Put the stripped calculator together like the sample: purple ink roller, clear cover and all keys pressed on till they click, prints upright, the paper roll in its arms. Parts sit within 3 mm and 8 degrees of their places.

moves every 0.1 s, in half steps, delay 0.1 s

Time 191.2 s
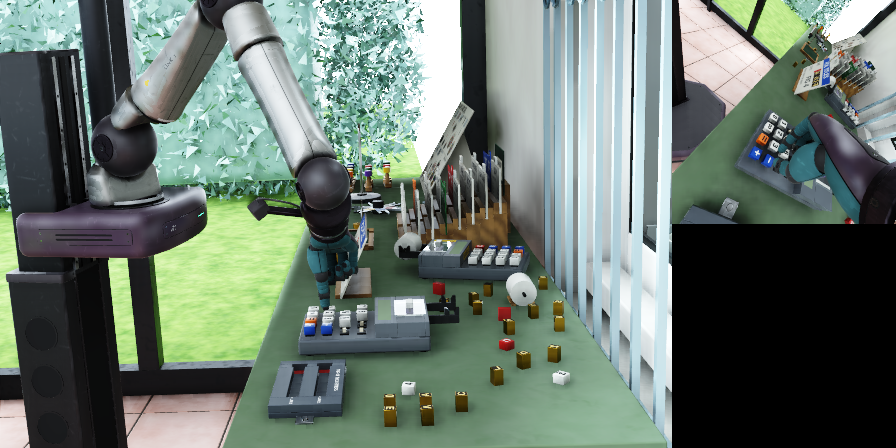C512 R491605595500600500505500600002t515535624i516559625m506544574r490540566l479539560e460485611

hold
B503498500
B513492500
B527483500
B539474500
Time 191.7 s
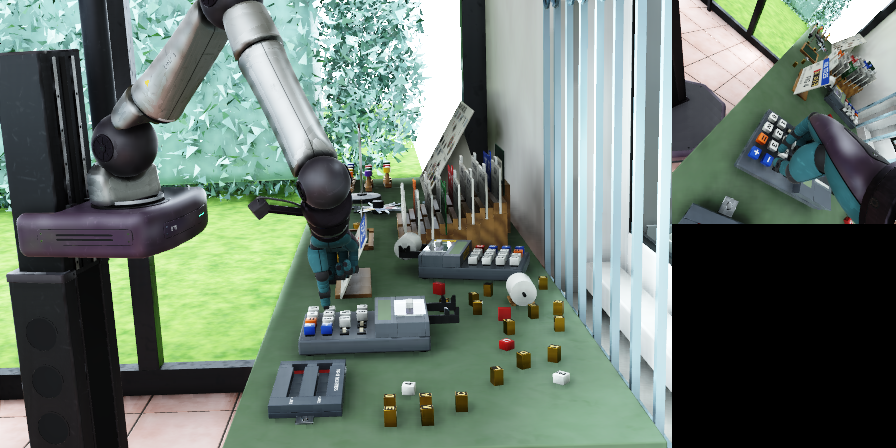C512 R493605593500600500505500600001t515535624i516559625m506544574r490540566l479539560e463485607

R504502494 B547469500
B548468501
B544472501
B535478500
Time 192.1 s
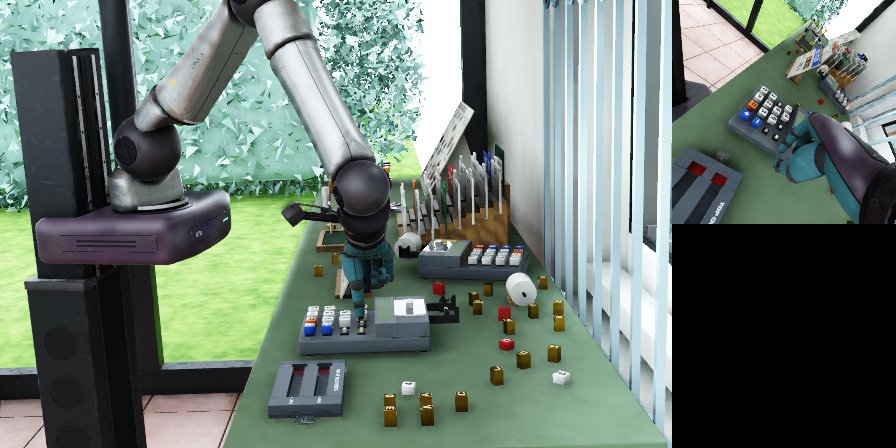C512 R507605578500600500505500600001t515535624i516559625m506544574r490540566l479539560e475485594

B523486500
hold
hold
hold
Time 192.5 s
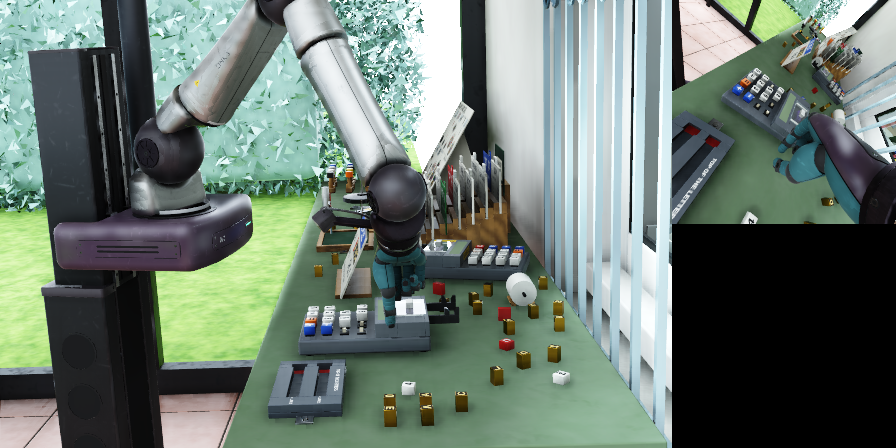C512 R515605569500600500505500600001t515535624i516559625m506544574r490540566l479539560e484485585

hold
hold
hold
hold
